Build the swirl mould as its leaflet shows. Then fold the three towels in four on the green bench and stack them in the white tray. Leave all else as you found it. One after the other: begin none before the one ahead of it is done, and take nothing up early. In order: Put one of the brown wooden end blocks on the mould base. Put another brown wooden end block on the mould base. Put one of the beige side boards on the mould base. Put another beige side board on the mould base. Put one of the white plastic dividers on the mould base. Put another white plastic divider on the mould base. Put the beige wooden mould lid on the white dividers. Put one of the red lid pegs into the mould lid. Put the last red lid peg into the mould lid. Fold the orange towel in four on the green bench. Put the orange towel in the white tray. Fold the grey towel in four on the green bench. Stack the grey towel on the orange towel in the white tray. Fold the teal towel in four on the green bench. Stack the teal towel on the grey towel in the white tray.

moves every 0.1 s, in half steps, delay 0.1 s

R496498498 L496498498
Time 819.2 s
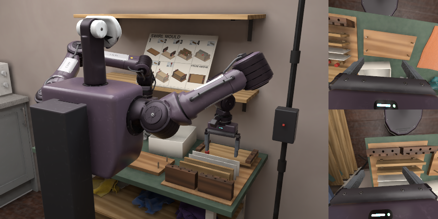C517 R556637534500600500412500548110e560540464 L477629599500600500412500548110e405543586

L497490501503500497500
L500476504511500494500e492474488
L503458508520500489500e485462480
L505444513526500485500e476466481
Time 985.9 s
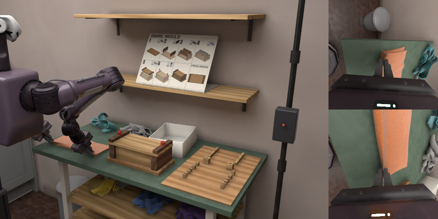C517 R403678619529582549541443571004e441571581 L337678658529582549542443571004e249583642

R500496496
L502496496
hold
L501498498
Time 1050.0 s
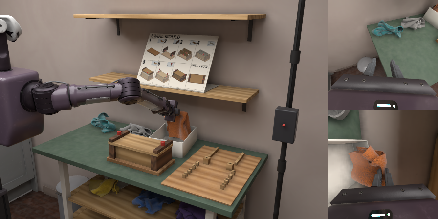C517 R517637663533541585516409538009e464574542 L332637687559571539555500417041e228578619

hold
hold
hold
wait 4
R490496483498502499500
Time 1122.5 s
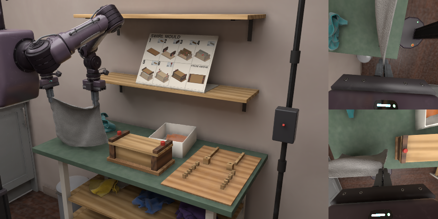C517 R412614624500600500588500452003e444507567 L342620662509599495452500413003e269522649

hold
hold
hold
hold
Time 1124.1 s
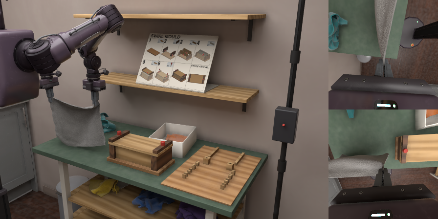C517 R412614624500600500588500452003e444507567 L342620663509599495451500413003e269522649

hold
hold
hold
hold
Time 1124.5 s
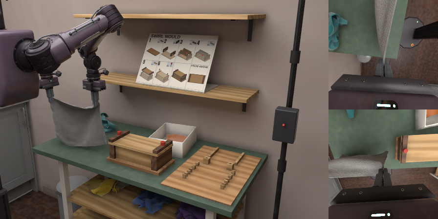C517 R412614624500600500588500452003e444507567 L342620663509599495451500413003e269522649

hold
hold
hold
hold
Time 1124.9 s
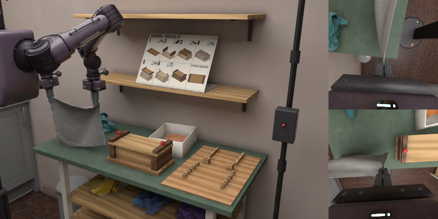C517 R412614624500600500588500452003e444507567 L342620663509599495451500413003e269522649

R486500477 L486498477502498501500
R473500457 L474496456503498503500
R463498445 L462496442503498503500
R458500440 L457496440504498506500
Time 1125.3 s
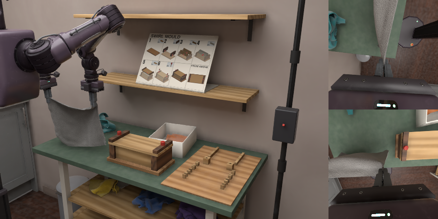C517 R409614620500600500588500452003e445507566 L339620658508600496452500412003e266522648

R462504448 L462496448503500508500
R469506460 L471498461501500507500
R481508474 L479500473504498506500
R489510484499500502500 L485502485504498506500
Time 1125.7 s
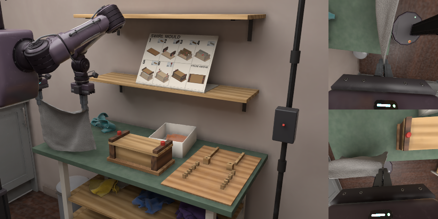C517 R400615609501600501588500452003e446507564 L331619647504600498452500412003e260522646

R495516496 L495508498502500505500
R502524510e492510518 L502516510
R511532525 L511530525
R518538534 L515540535e533508514
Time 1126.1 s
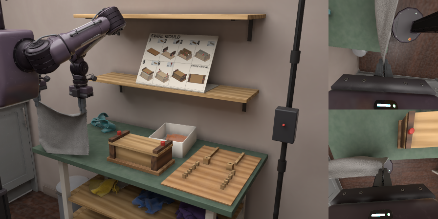C517 R399619609500600500588500452003e446509567 L329622647500600500453500412003e262523647

R522538536 L519538537
R520532533 L520530535
R519526532 L520528533
R520526533 L520526533
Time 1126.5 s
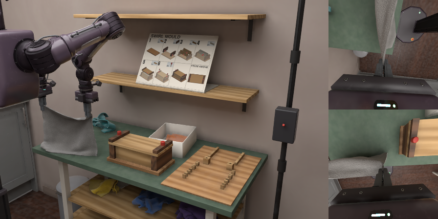C517 R403626616500600500588500452003e444514572 L333629654500600500453500412003e268525650

R520526533 L520524533
R522524536 L522524536
R522524536e496536518 L522524536
R522524536 L522526536
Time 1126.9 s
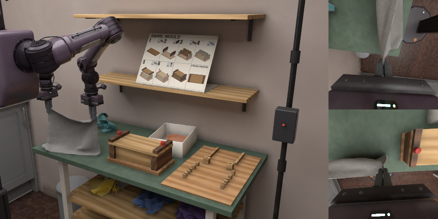C517 R407632624500600500588500452003e442519576 L337636663500600500453500412003e275528652

R522524536 L520526535
R520524535e487534520 L520524535
R520524535e490542518 L520524535
R520524533e488538519 L520524535
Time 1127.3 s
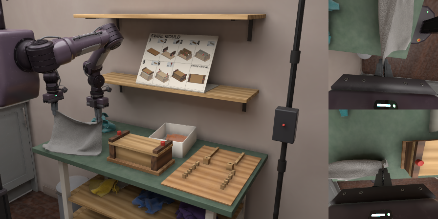C517 R413639635500600500588500452003e441526579 L343643672500600500453500412003e283531654

R522524534 L522524536
R520524535e480534522 L520526535
R519520532e483538519 L517522531
R515516526e481530518 L517518527
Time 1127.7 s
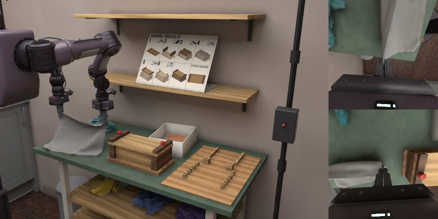C517 R417645643500600500588500452003e438534583 L347649681500600500453500412003e291536655

R512512516e482522516 L512512518e522528499
R507508510 L507508510e516526498
R505502504 L503502503
hold
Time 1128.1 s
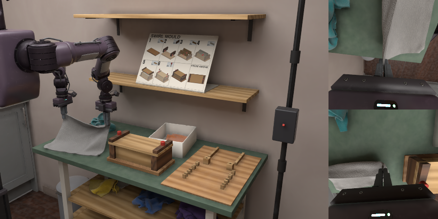C517 R420648648500600500588500452003e435538586 L350652686500600500453500412003e295540655

hold
hold
hold
hold
R500500500 L503500503
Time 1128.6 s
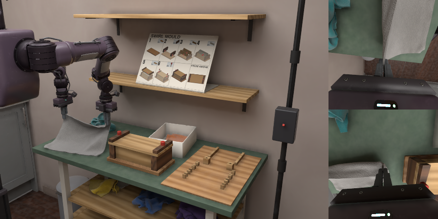C517 R420648648500600500588500452003e435538586 L350653686500600500453500412003e296540655

R503504503 L506502511
R506506507 L508502517
R506506507 L511502520
R507506510 L515504522
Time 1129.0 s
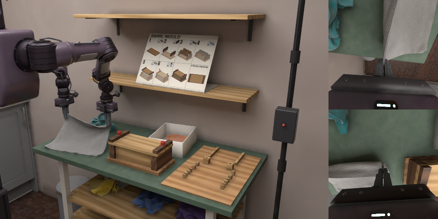C517 R421650650500600500588500452003e434539587 L352653690500600500453500412003e298541654

R507506510 L514504523
R505506509 L513504521
R505508509 L511502520
R505506509e483526510 L511502520
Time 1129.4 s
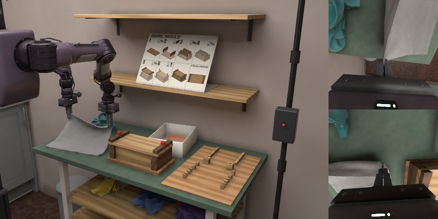C517 R423652653500600500588500452003e431541588 L355655695500600500453500412003e305544653

R506504507e485524504 L508502517
R505504502e486522507 L507500510
R502502501e485514509 L506498507
hold
